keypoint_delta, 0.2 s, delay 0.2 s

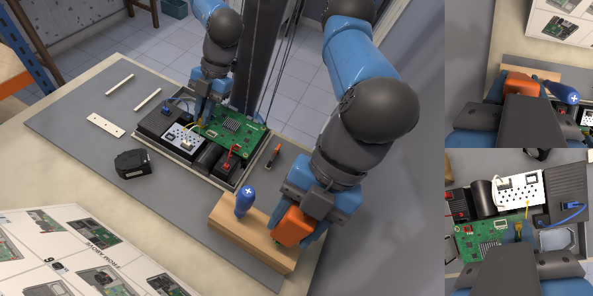R -12 472 418, -19 93 -32, -86 0 52, 14. L 146 385 109, -21 91 -35, -85 0 52, 46. Camera 564, 7 82 56, 100 -9 0

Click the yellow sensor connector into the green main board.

R500510500489501508512501494 L500499501509501494492501505
